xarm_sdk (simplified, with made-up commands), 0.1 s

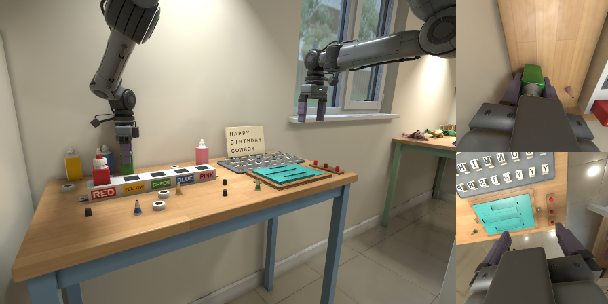R 219 -250 205, 0 0 -100, 0 -100 0, 94. L 507 365 56, 0 0 -100, -97 24 0, 43. Base. Camera -357 476 269, 83 -51 -22, -52 -85 2
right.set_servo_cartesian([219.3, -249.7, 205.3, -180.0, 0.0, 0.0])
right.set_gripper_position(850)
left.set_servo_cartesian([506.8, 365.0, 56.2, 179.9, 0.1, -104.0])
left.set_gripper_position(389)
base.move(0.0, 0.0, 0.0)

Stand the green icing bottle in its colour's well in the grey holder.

right.set_servo_cartesian([219.3, -249.6, 205.3, -180.0, 0.0, 0.0])
left.set_servo_cartesian([499.4, 361.9, 78.2, 179.9, 0.1, -95.0])
left.set_gripper_position(318)
base.move(-0.1, 0.0, 0.0)
